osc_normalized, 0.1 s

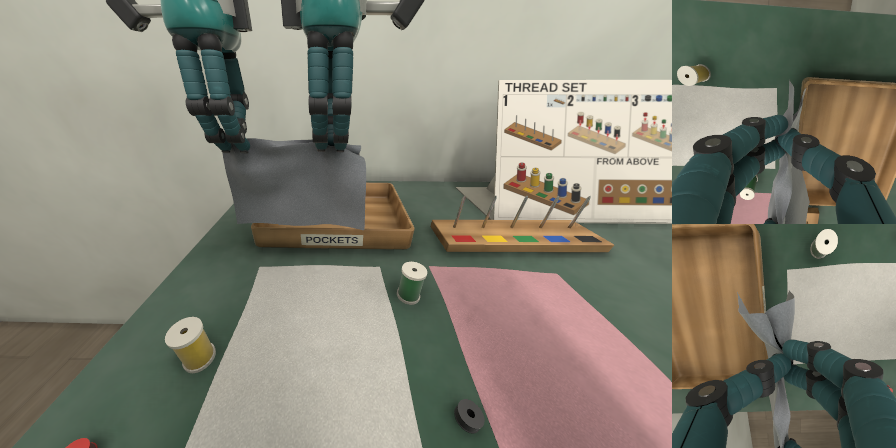R 484 26 203, 0 1 -100, -100 -5 -1, 0, tips 0 -3 142, 12 7 145, -12 6 145. L 482 146 202, 0 -1 -100, 100 4 0, 0, tips 0 4 146, 12 -5 147, -12 -5 147. Base. Head 3 32. Camera 198 5 259, 85 5 -53, 5 -100 0

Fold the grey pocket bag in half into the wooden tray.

[0.013, -0.005, 0.000, 0.001, -0.007, 0.000, 1.00, 0.000, 0.000, 0.000, 0.000, 0.000, 0.000, 0.000, 0.000, 0.000, 0.013, -0.007, 0.000, 0.000, -0.007, 0.000, 1.00, 0.000, 0.000, 0.000, 0.000, 0.000, 0.000, 0.000, 0.000, 0.000, 0.000, 0.000, 0.000, 0.000, 0.000]
